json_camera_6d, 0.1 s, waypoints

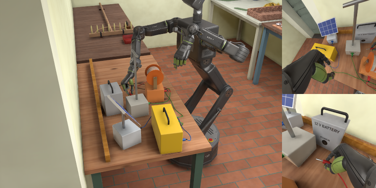R -78 -6 1934, 25 96 12, -88 28 -38, 2, tips 15 34 125, 17 57 126, 7 45 63, -10 41 57, -22 41 52. L 219 -172 1648, -1 70 72, 55 -59 59, 17, tips 15 -24 124, 15 -68 125, 6 -44 75, -10 -40 66, -21 -39 60. Base. Camera 1891, -3 -85 -53
{"right": {"position": [-0.078, -0.006, 1.934], "rotation": [0.394, 0.013, -0.919, -0.884, 0.278, -0.375], "gripper": 0.002, "thumb": [0.015, 0.034, 0.125], "index": [0.017, 0.057, 0.126], "middle": [0.007, 0.045, 0.063], "ring": [-0.010, 0.041, 0.057], "little": [-0.022, 0.041, 0.052]}, "left": {"position": [0.219, -0.172, 1.648], "rotation": [-0.832, -0.405, 0.378, 0.554, -0.590, 0.587], "gripper": 0.017, "thumb": [0.015, -0.024, 0.124], "index": [0.015, -0.068, 0.125], "middle": [0.006, -0.044, 0.075], "ring": [-0.010, -0.040, 0.066], "little": [-0.021, -0.039, 0.060]}, "base": [0.000, 0.000, 0.000]}

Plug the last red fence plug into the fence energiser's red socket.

{"right": {"position": [-0.073, -0.012, 1.940], "rotation": [0.394, 0.013, -0.919, -0.884, 0.278, -0.375], "gripper": 0.000, "thumb": [0.017, 0.046, 0.121], "index": [0.018, 0.045, 0.122], "middle": [0.007, 0.044, 0.064], "ring": [-0.009, 0.041, 0.058], "little": [-0.021, 0.041, 0.052]}, "left": {"position": [0.220, -0.171, 1.648], "rotation": [-0.832, -0.405, 0.378, 0.554, -0.590, 0.587], "gripper": 0.017, "thumb": [0.015, -0.023, 0.125], "index": [0.015, -0.068, 0.125], "middle": [0.006, -0.043, 0.074], "ring": [-0.010, -0.040, 0.067], "little": [-0.021, -0.039, 0.058]}, "base": [0.000, 0.000, 0.000]}
